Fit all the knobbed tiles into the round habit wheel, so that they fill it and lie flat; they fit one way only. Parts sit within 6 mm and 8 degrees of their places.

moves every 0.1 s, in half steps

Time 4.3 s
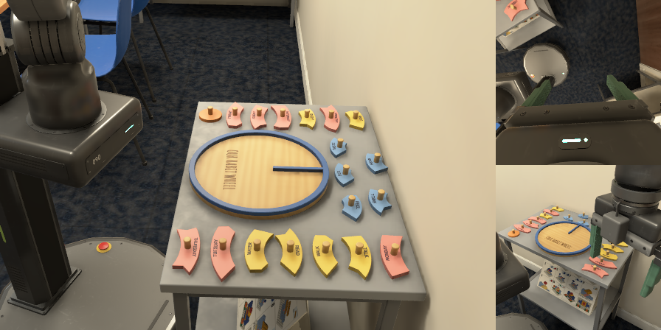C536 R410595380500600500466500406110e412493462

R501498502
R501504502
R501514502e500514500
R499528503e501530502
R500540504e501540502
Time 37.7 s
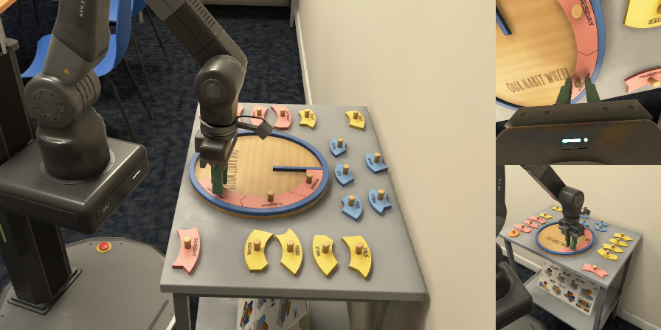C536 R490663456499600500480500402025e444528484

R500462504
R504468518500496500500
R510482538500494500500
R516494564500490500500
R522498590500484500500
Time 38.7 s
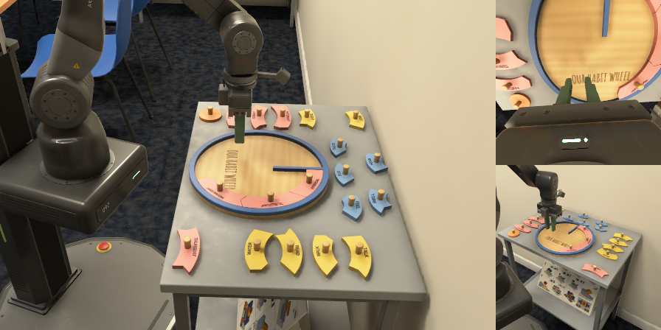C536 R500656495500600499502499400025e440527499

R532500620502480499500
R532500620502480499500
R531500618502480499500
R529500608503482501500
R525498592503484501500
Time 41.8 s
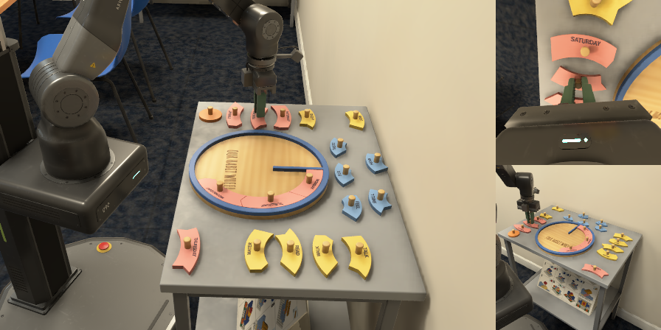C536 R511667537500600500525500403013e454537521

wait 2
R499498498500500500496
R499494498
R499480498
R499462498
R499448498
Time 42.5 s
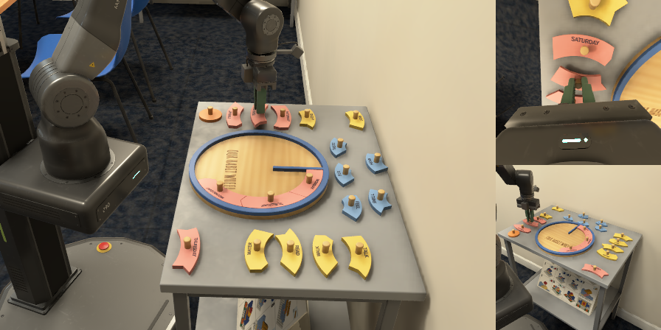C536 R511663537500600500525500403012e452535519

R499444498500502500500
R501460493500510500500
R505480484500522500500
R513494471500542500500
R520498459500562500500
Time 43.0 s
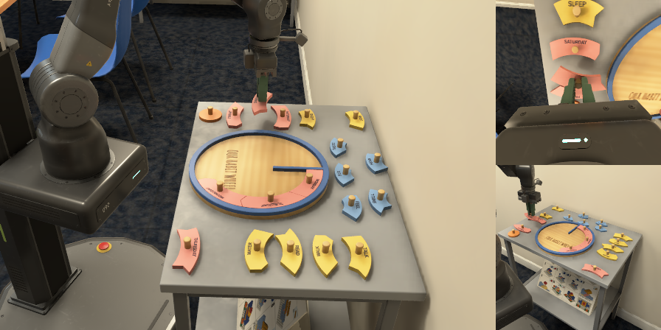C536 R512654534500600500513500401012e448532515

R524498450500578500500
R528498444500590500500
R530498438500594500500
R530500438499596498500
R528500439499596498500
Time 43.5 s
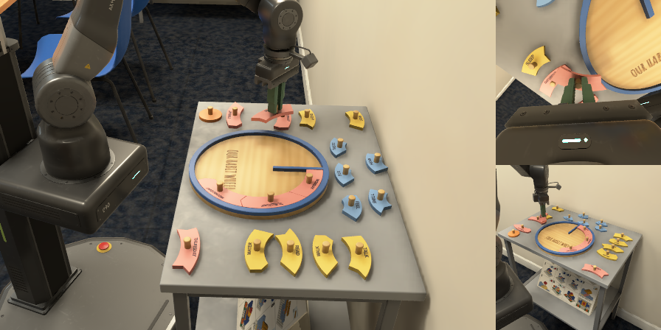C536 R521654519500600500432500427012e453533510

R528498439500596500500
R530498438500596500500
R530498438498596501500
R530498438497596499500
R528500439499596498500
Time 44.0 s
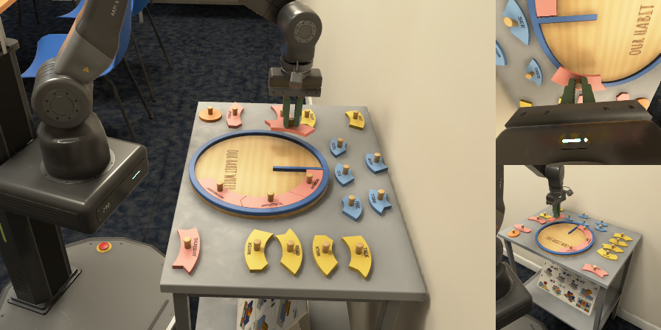C536 R529654502499600500400499508012e459535504

R525498443499590498500
R524498448500582500500
R520498459500564500500
R513500471499546498500
R505512484499526498500
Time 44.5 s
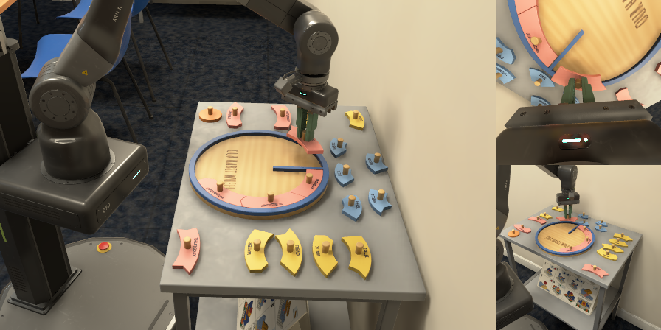C536 R535654491500600500425499566012e464538498

R501524493500512500500
R499528498
R498522501
R498512501
hold
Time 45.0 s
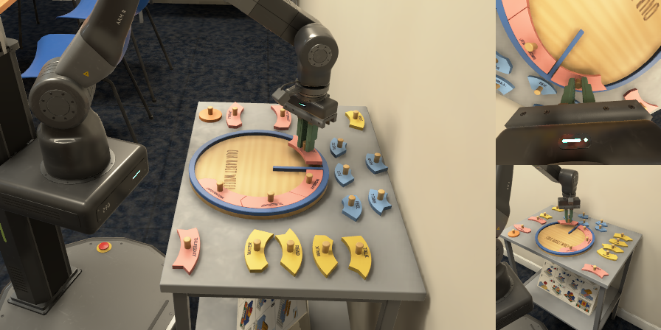C536 R536660490500600500431500572012e468540498

hold
R497498499
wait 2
R497502499
R497504499
R497508499
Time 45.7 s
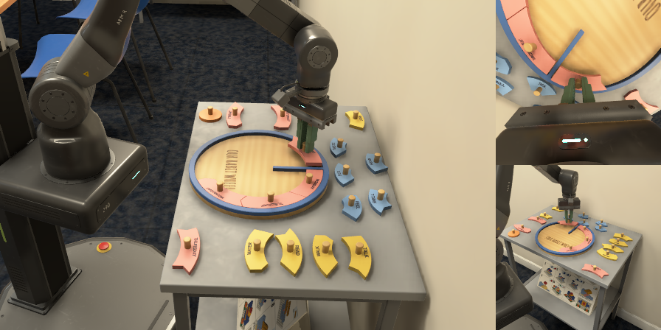C536 R536661489500600500431500572012e468540498

R498510501
R502512499500502500500
R505510497500504500500
hold
R499500498499502498500
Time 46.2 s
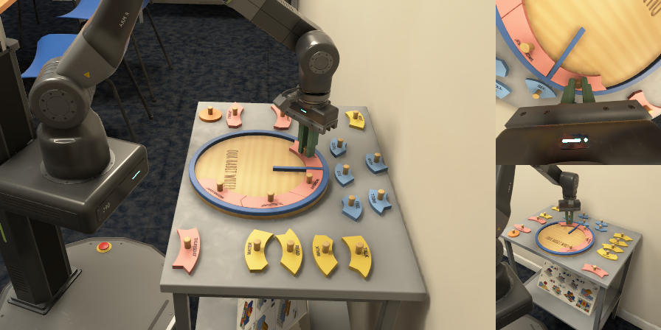C536 R537664489499600500432499573012e470542499

hold
hold
R499500498500500500513
hold
hold
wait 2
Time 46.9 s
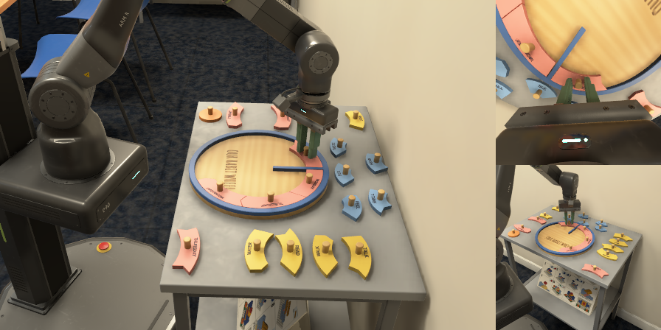C536 R537664489500600500432500574025e470542499

hold
R497496499
R497486499
R496472502
R496462511
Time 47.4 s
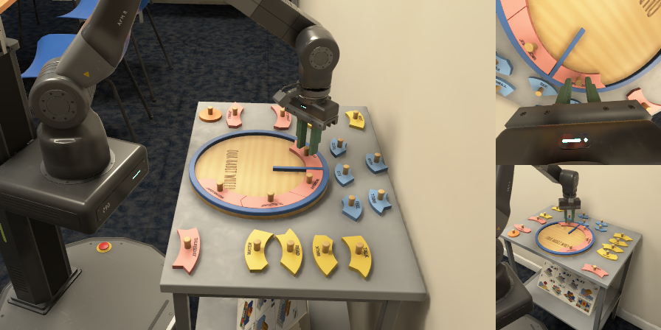C536 R537660489500600500432500574025e468541498

R492462524
R484474559500498500500
R476490596500496500500
R473498618500496500500
R472498623500496500500
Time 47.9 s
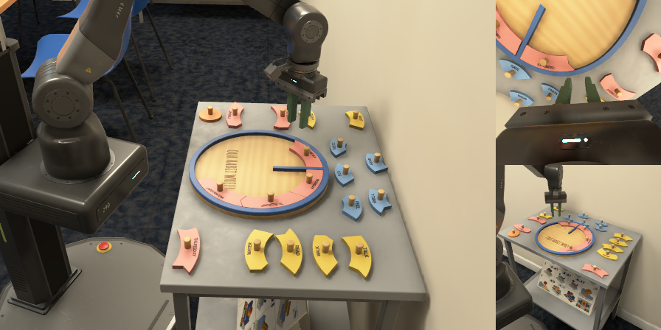C536 R533656508500600500431500572025e462537507

R470498624502496499500
R472500619502496499500
R477506594
R484514563503498501500
R493518530
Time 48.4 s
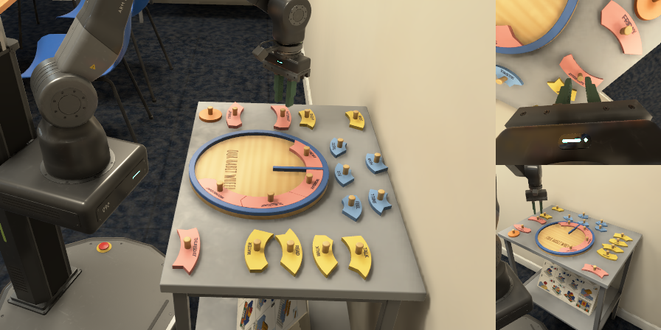C536 R526658536500600500429500570025e458538519

R497518508
R497512499500500500500
hold
hold
R499498498
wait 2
R499514498
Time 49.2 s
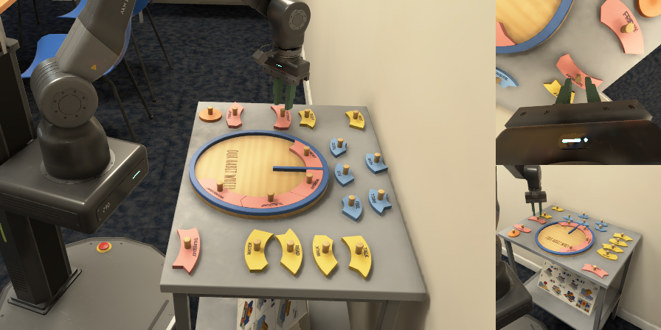C536 R526660537500600500429500570025e460539520

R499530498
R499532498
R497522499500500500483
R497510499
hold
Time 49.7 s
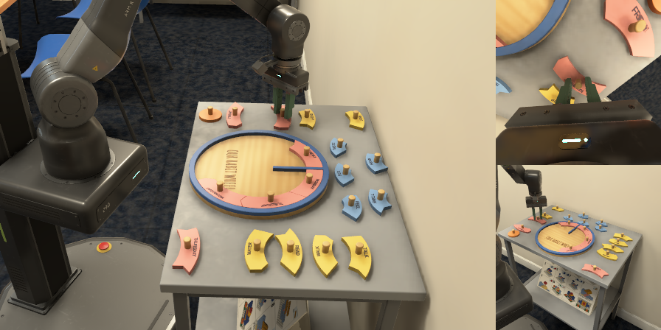C536 R526667537499600500429500570025e463542522

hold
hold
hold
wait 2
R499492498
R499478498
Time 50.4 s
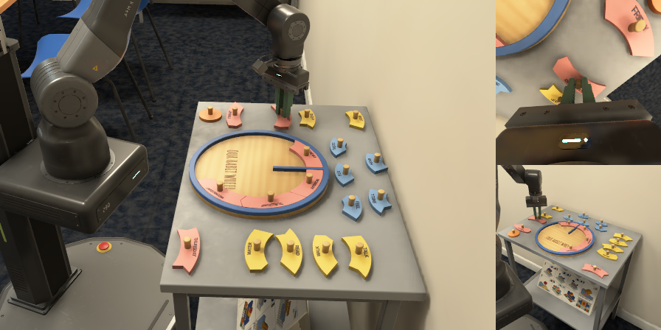C536 R526666536500600500429500570013e463542521

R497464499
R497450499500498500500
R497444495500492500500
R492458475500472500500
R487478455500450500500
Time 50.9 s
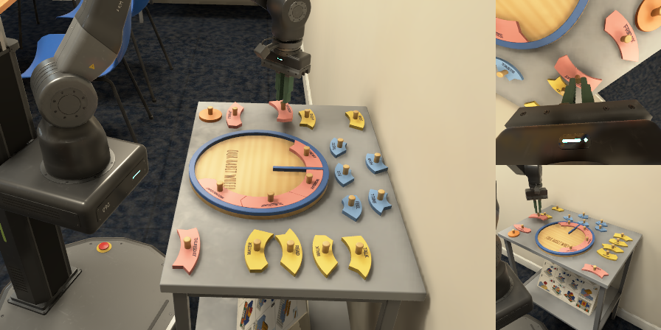C536 R525655533500600500419500559007e457537517

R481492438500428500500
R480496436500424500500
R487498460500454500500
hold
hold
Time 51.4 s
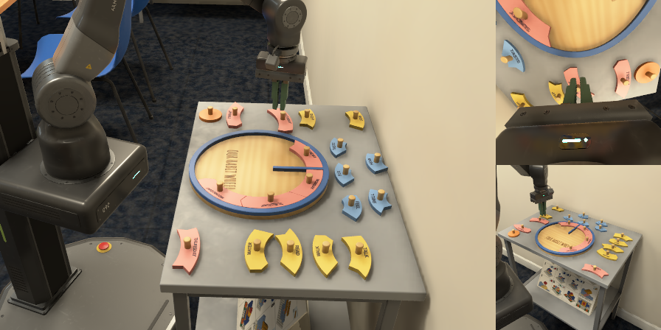C536 R522654523500600500402500522007e454534512

hold
hold
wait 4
R504502513500522500504
R511506532500546500509
R517514543500558500500
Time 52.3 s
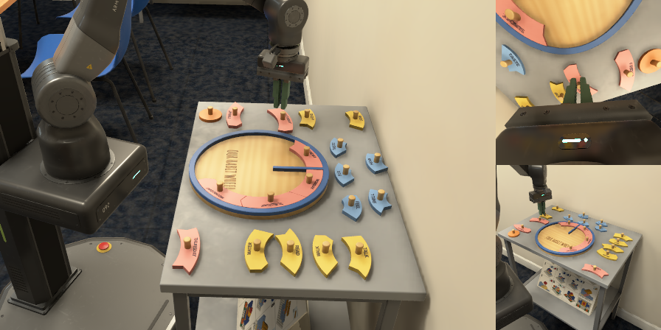C536 R524655527499600500407500538007e456535514

R516522541501560497514
R508524525501538497500
R502518508500514500504
R499510498
hold
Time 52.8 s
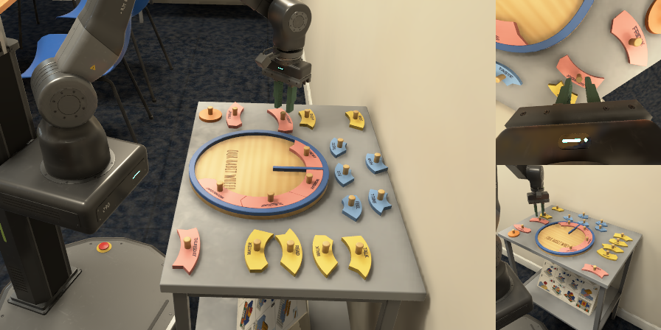C536 R526660532500600500422500562025e460539518

hold
R497498499
hold
hold
R497514499
R497530499
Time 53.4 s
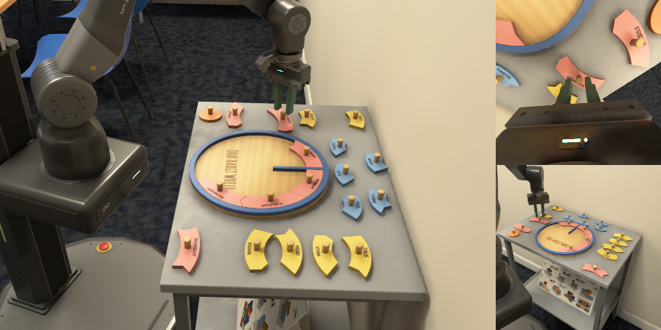C536 R526662532500600500422500562025e460539518

R497532499
R497522499500500500484
R497510499
hold
hold
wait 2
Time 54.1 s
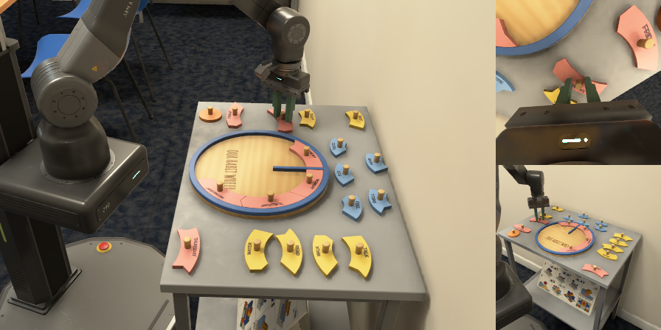C536 R526667532500600500422500562025e463541520

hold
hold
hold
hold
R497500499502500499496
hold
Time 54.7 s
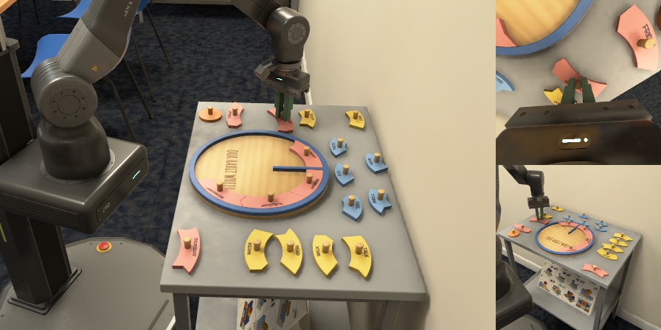C536 R526667532500600500422500562012e463541520

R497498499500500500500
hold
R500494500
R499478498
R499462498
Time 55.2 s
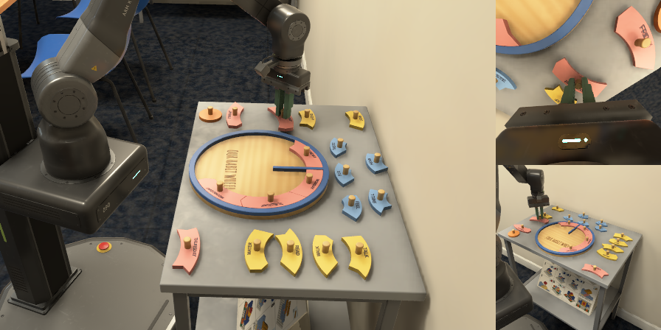C536 R526664532500600500422500562013e462540519

R496448497500498500500
R496444491500490500500
R489458468500464500500
R481480443500436500500
R475492426500418500500
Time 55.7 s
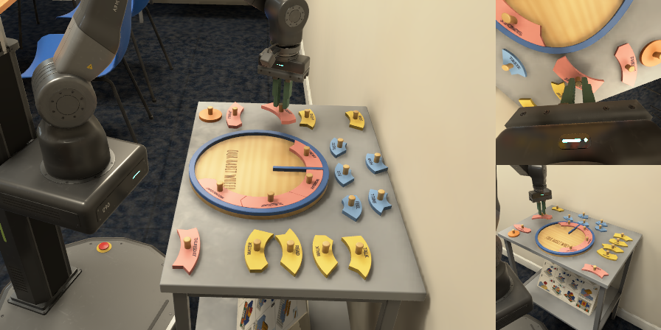C536 R523654524500600500405500533013e455535513

R473496418500408500500
R472498416500406500500
R475500421500410500500
R481512443498434501500
R489524468498462501500
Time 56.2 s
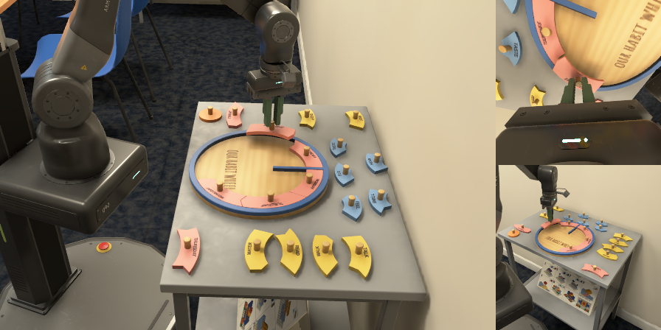C536 R518655506500600501407500464013e452532504

R495528489500484500500
R496524496
R497514499
hold
R500498500499500498500
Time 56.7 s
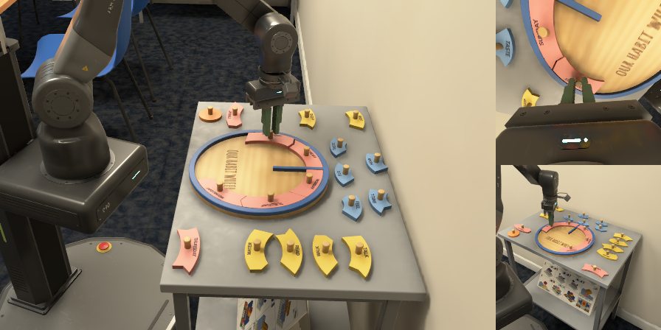C536 R517660505500600500410500457013e455533505

hold
hold
R499492498495496503500
R498486496491492504500
hold
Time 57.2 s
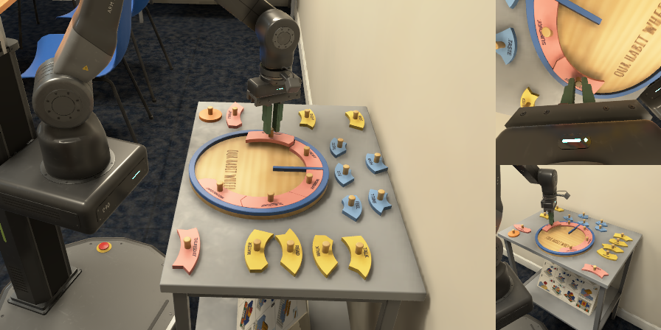C536 R517659504498600496411497454013e454533505

hold
R497506499
R498512501
R501512502500502500500
R504510503
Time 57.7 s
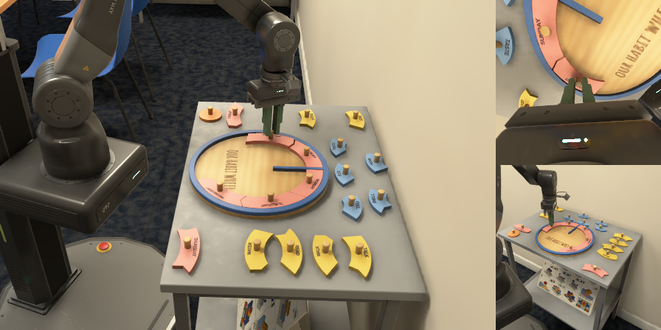C536 R517660504498600496411496455013e456534506

hold
hold
hold
R500502500500500500513
hold
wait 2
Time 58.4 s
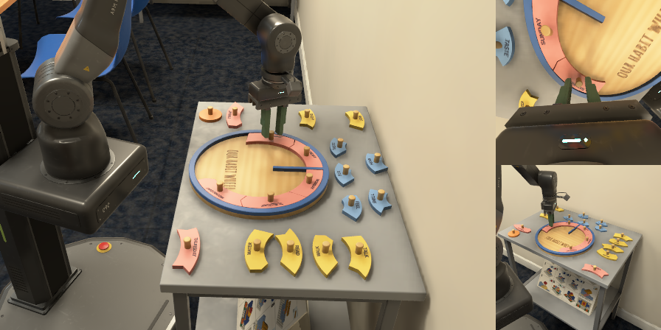C536 R518662505498600496411496455026e457535506

hold
hold
R497492499
R497480499
R492474511500496500500
R477472531502486499500
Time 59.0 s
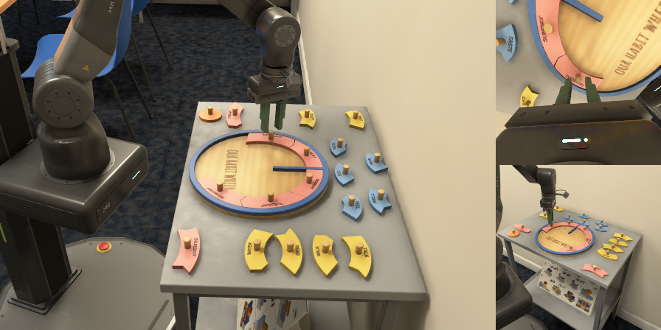C536 R517658507498600496412496453026e454533506

R459478556504472498500
R443490579504458498500
R433498595504452500500
R431498601504450500500
R439502588504454500500
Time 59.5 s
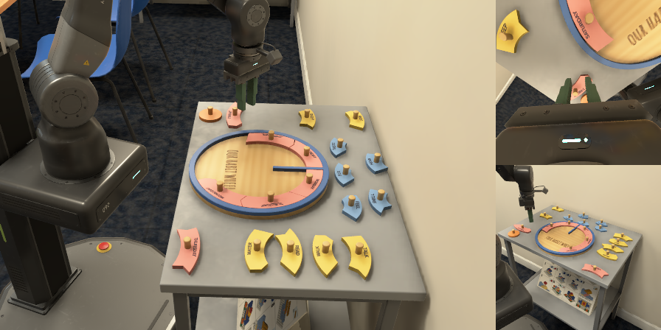C536 R501656529500600498437499422026e442529512

R450510567504466500500
R469518542503478501500
R486520518
R497516504
R501508497
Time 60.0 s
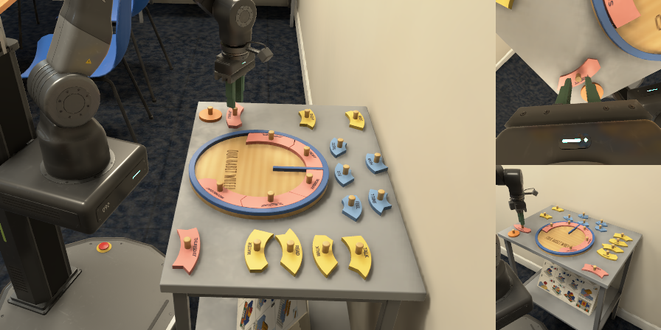C536 R496660537500600500449500414026e441530517

hold
hold
hold
R497516499
R497532499
R499532498
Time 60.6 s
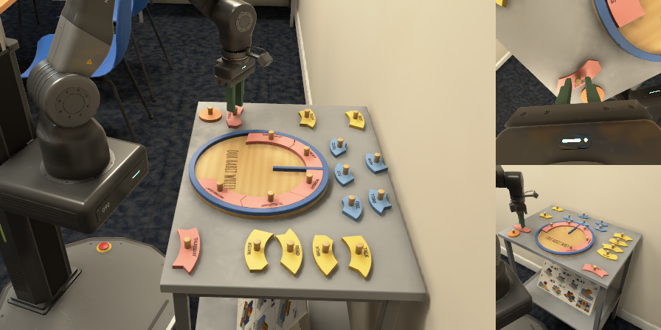C536 R496664537500600500448500414026e443531519

R499522498502500499483
R499510498
R499502498500500500500
hold
hold
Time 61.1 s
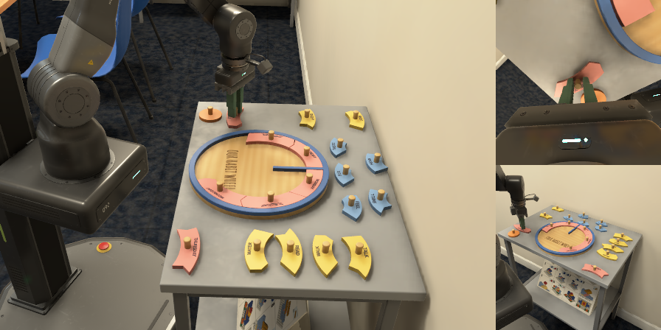C536 R496667537500600500448500414013e445532520

hold
hold
R499498498500500500496
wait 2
R500494500
R500480500
R499466498
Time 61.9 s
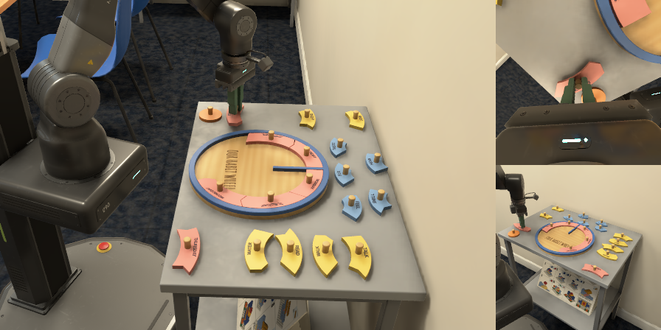C536 R496664537500600500448500414013e444532519

R498454496
R497450490500506500500
R494458461500524500500
R490472425500546500500
R487486397500564500500
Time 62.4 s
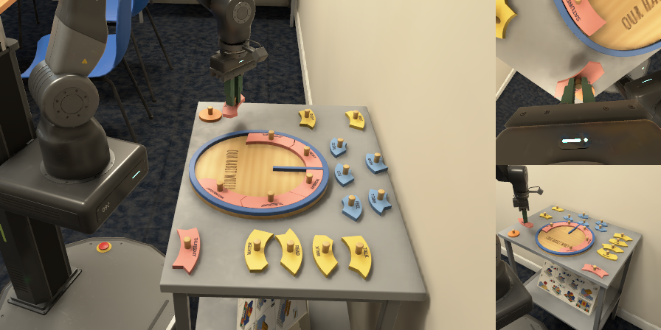C536 R495654526500600500429500429013e436527510

R487496384500572500500
R486500380500574500500
R487504388497570499500
R490516420497548499500
R495526458498526501500
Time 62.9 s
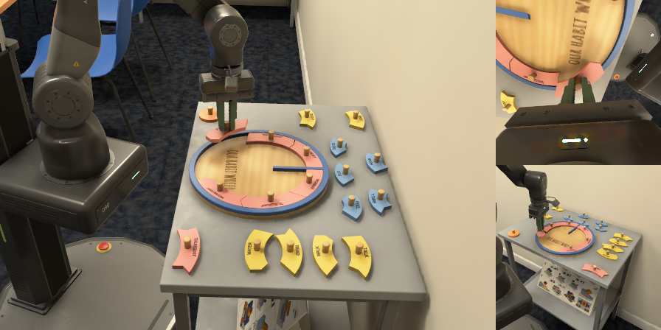C536 R492656500500600501403500478013e434525500

R497528484
R500522496
R500512500499500498500
hold
hold
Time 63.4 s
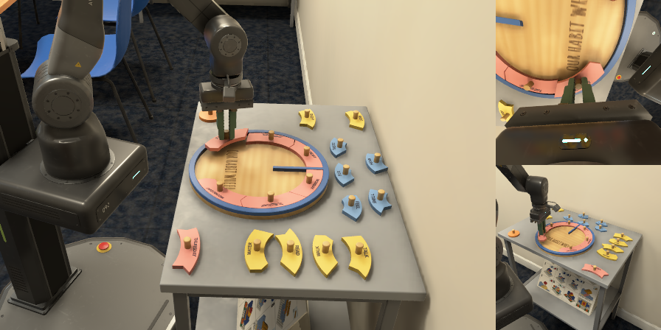C536 R492660499500600500402500480013e438526501

hold
R500504500
R500508500
R498510501
R498512501
R499512503500502500500
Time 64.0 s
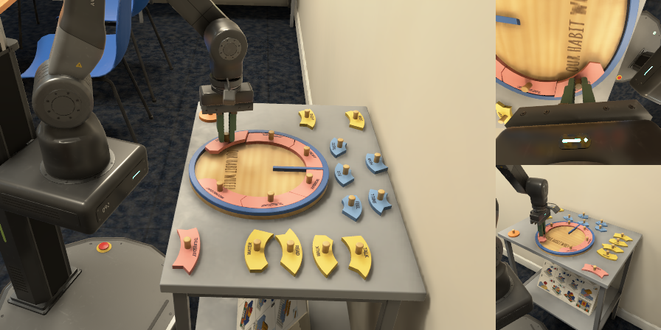C536 R492662499500600500402500480013e440527502

R501510506500504500500
R501506506
R501502502
hold
hold
R500500500502500499512
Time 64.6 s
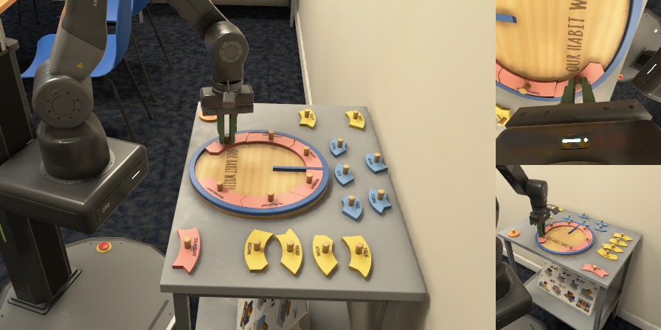C536 R492664500500600500402500482013e442528502

hold
R500500500500500500500
hold
hold
hold
R497492499
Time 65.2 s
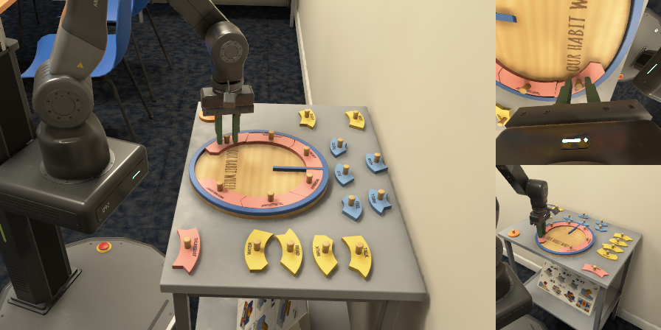C536 R492664500500600500402500482025e442528502

R497480499
R499468498
R500462496500502500500
R496468482500508500500
R491482464500518500500
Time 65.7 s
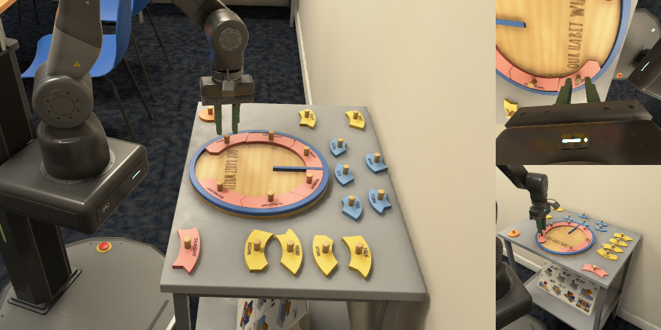C536 R492657499500600500401500485025e435525500

R486494436500530500500
R484498408500542500500
R479498390500552500500
R477500380500556500500
R475500376498558501500
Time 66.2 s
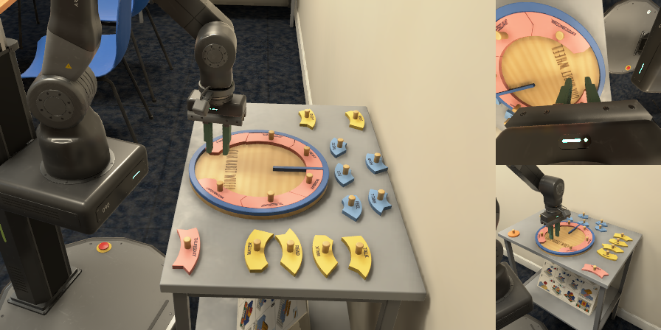C536 R488656474500600501403500524025e433524491

R477500376498560501500
R477500376498558501500
R477500376497558499500
R477500377496558500500
R476500378496558502500
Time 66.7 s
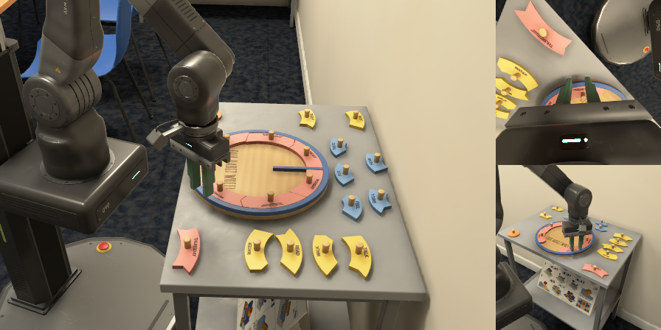C536 R482656441501600501430500571025e436526479

R477500386498554501500
R481500402498546501500
R485504429498534501500
R490512458498520501500
R496518482498510501500
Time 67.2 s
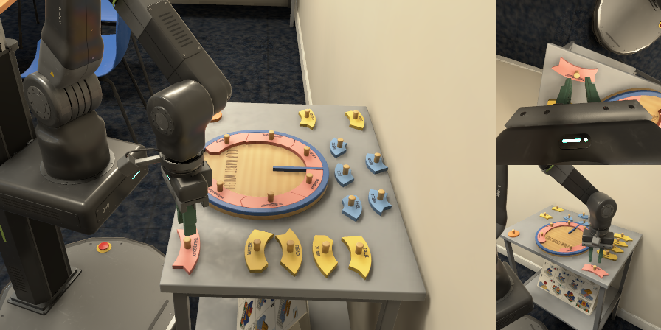C536 R478656420500600501459499591025e440529467

R499520494
R500514500
R500506500
hold
R498500501
hold
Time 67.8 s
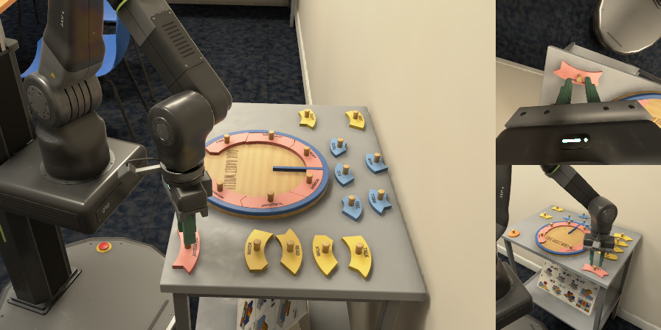C536 R478660418500600500461500592025e442531465

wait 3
R499498503
R500498504
hold
R499500503
hold
hold
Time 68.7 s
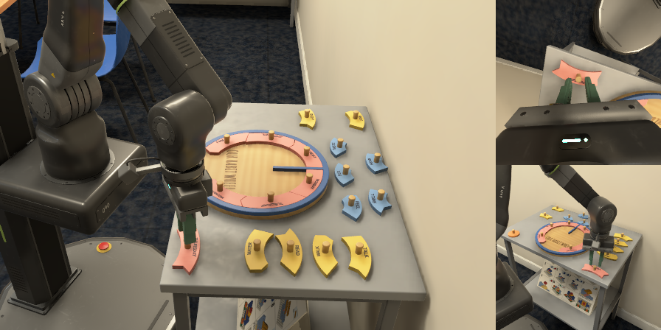C536 R478660418500600500461500592025e442531466

R498516501
R498530501
R498532501
R499522503500500500484
R501510502
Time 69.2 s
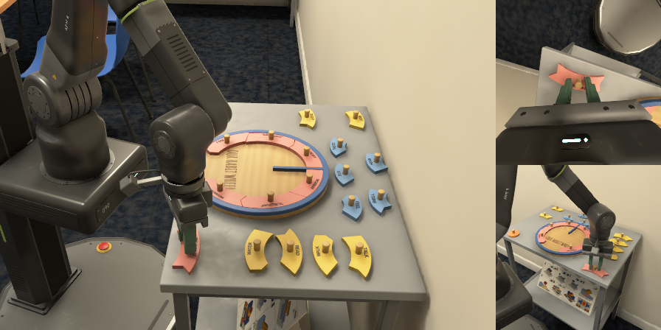C536 R478666418500600500461500592025e446533463

hold
R498500501
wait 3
R500498500500500500496
hold
hold
